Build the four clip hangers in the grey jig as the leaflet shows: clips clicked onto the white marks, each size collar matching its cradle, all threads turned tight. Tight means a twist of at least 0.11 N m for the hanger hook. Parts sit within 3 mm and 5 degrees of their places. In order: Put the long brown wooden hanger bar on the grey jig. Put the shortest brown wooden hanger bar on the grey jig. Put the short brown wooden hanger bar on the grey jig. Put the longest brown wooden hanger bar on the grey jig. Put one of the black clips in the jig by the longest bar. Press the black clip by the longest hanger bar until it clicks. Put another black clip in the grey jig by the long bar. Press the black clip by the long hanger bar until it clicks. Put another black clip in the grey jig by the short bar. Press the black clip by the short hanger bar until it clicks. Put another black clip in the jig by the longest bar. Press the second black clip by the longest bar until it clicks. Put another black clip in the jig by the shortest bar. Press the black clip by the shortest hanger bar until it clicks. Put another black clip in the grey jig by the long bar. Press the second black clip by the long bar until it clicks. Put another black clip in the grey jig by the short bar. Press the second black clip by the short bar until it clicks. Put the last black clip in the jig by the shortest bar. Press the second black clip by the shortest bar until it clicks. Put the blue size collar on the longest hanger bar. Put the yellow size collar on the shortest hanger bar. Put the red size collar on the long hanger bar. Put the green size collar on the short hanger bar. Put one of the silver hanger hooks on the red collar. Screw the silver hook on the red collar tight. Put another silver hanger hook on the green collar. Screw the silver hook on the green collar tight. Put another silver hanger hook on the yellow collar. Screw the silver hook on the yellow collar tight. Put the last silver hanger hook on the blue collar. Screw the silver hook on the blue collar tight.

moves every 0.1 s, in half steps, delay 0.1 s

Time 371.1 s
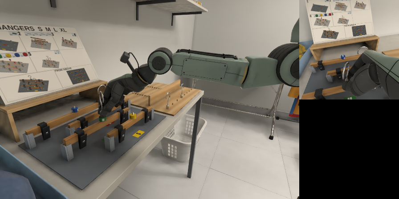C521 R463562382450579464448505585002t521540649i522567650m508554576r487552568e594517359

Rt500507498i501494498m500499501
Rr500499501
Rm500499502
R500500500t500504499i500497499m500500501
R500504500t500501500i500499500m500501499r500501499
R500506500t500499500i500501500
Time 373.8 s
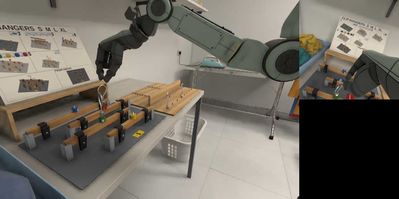C521 R465532384474595481417488555000t521546646i523565647m508552586r487548576e586514362

R485500489529448476500
R485512489524454478500t500497501m500500501
R487532489516468484500
R490536493507482490500
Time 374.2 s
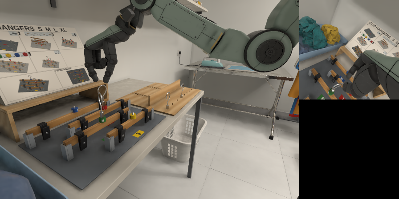C521 R463533382495600497402496517005t519538648i521573650m508552589r487548580e574508364

R497518497
R500502500
hold
R500500500
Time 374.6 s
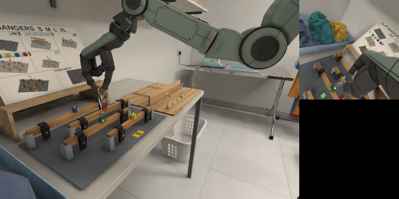C521 R462538381500600500400500509006t519538649i521573650m508552589r487548580e572507365

R498508499
R497522497500498500500
R499528497502506501500
R500524500502522501500
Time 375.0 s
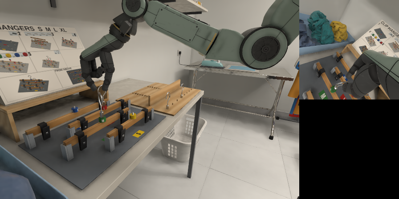C521 R461540381500600500400500509006t519538649i521573650m508552589r487548580e572507364

R500514500500538500500
R501508498500552500500
R501504498500562500500
R500500500500566500500
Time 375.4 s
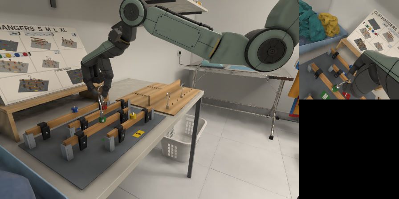C521 R461544381500600500406500535006t519538649i521573650m508552589r487548580e574508361

R500500500502568501500
R500502500503570499500i500501501
R500500500503572499500
R500500500500576500500
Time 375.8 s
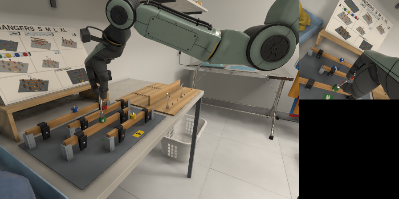C521 R461545381499600500436500577007t519538649i521574650m508552589r487548580e569506356

R500500500500578500500
R500500500501576498500t501501500
R500498500501574498500
R500498500501568498500
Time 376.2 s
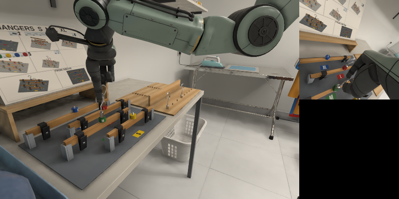C521 R461545381499600500488500599007t519538649i521575651m508552589r487548580e556497352

R500500500501560498500i500500499
R500500500501552498500
R500498500499544497500i499499499
R500498500498538499500
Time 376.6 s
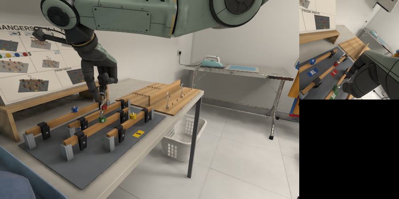C521 R461545381499600501535500594007t519538649i521575650m508552589r487548580e541482351

R500498500500526500500
R502498501t501501500
hold
hold
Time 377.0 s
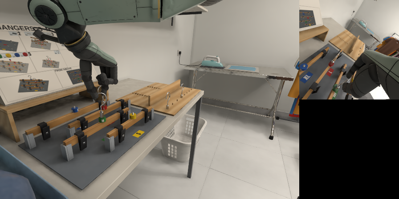C521 R462545381499600501552500585007t519538649i521574650m508552589r487548580e534472352

R500496500498484499500
R499494502498470499500i500500501
R502494501499462497500
R503490499500456500500t499500500
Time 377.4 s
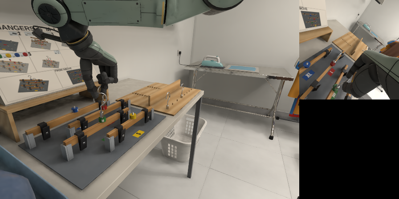C521 R461544381500600500542500591006t520538649i521574650m508552589r487548580e538478352

R502490501500450500500
R500492500500446500500
R500490500501438503500
R502490501499432502500
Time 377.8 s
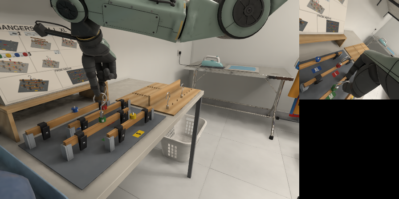C521 R462542381501600499506501600006t519538649i521574651m508552589r487548580e549491352

R502490501500428500500
R499490502499426502500
R499494502499426502500
R500498500499426502500
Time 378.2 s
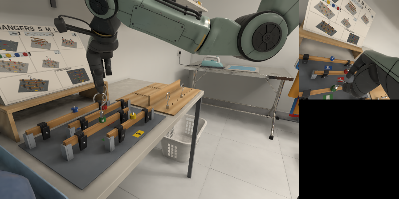C521 R462539381501600500453501588006t519538649i521574651m508552589r487548580e563502354

R500502500499428502500
R499502502497430501500
R499500502497432501500
R500500500497432501500
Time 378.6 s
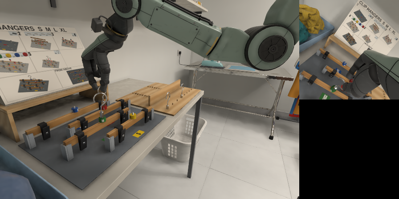C521 R462539381501600500414501550006t519538649i521574651m508552589r487548580e571507359

R500502500497434501500
R500500500497434501500
R500500500498432499500
R497500501498430499500
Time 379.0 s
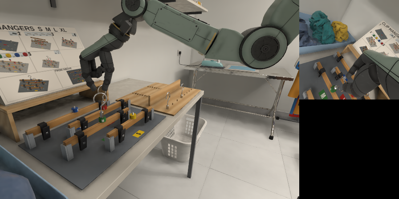C521 R462539381500600501400500501006t519538649i521574651m508552589r487548580e572507365

R497500501496428499500
R500500500496428499500
R500500500496426499500
R500500500498424499500
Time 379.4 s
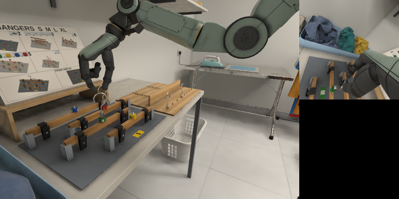C521 R461539381500600501414501449006t519538649i521574651m508552589r487548580e564501373

R500498500498428499500
R500498500496434499500
R500504500499442497500
R500512500501452498500
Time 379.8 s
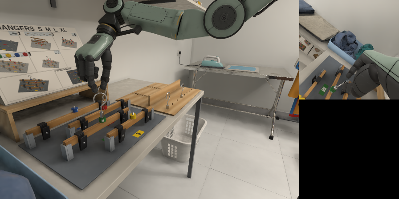C521 R461539381500600500453500411006t519538649i521574651m508552589r487548580e551488380

R501516498498464499500
R500516500498494499500
R500516500500524500500
R502510501500544500500
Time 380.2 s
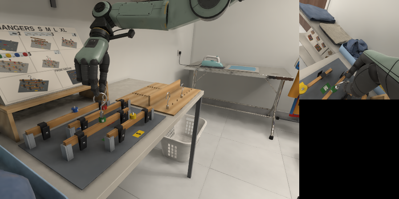C521 R461543381500600499476499403006t519538649i521574651m508552589r487548580e544478382

R502502501500554500500
R502500501500562500500
R500502500502570501500
R501502498502574501500t501500500i500500499
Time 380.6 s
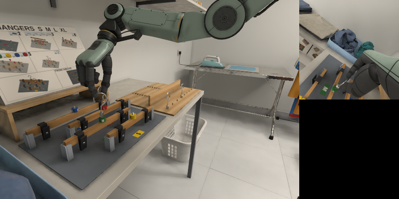C521 R461544381501600499440500420006t519538649i521575651m508552589r487548580e555492378

R503502499500574500500
R502502501500574500500t501500500
R500502500502572501500
R498502499502570501500
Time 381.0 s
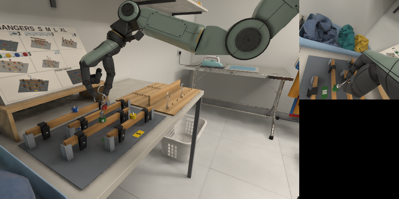C521 R462544381501600499407500464007t519538649i521575650m508552589r487548580e568504371

R500502500502568501500
R500502500502566501500
R500502500502566501500
R500502500503566499500
